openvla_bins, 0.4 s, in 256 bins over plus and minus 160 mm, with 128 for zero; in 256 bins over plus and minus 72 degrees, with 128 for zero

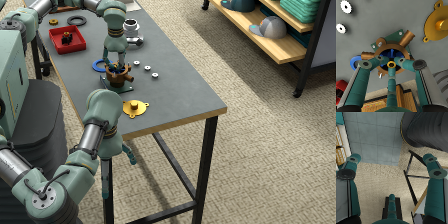R -170 165 1304, -5 76 64, -3 -65 76, 142, tips 0 -82 147, 71 41 147, -71 41 147. L -203 -182 1863, -4 76 65, 49 58 -65, 14, tips 0 14 145, 13 -8 146, -14 -8 145. Base. Camera 1162, 5 -76 -64

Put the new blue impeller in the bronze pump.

129 128 129 128 128 128 255 128 128 128 128 128 128 128 128 128 129 124 125 128 128 128 33 128 138 131 140 121 133 116 121 133 128 128 128
